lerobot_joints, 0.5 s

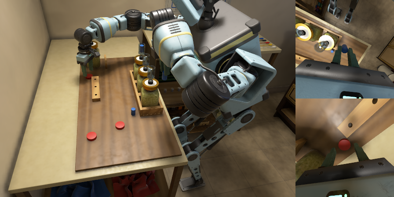R joints 122 26 -99 56 96 -83 61, 666 -244 54, 0 1 -100, 51 86 1, 57. L joints 140 39 -75 119 -52 104 -79, 344 144 277, -17 -3 -98, -21 98 1, 20. Torso joints 357. Base. Camera 595 833 735, -20 -74 -64, -97 22 5
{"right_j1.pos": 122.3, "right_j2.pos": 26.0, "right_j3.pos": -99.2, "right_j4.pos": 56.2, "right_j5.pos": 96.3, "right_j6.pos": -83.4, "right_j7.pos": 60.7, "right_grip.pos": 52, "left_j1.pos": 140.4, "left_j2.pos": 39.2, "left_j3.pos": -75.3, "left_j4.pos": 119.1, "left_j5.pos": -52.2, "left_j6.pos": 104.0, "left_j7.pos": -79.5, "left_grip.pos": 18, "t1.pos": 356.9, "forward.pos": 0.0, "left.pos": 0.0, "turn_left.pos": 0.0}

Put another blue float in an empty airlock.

{"right_j1.pos": 122.2, "right_j2.pos": 26.0, "right_j3.pos": -99.2, "right_j4.pos": 56.2, "right_j5.pos": 96.3, "right_j6.pos": -83.3, "right_j7.pos": 60.7, "right_grip.pos": 52, "left_j1.pos": 146.7, "left_j2.pos": 27.2, "left_j3.pos": -79.4, "left_j4.pos": 104.7, "left_j5.pos": -51.7, "left_j6.pos": 100.8, "left_j7.pos": -65.4, "left_grip.pos": 12, "t1.pos": 357.9, "forward.pos": -0.1, "left.pos": 0.1, "turn_left.pos": 0.0}
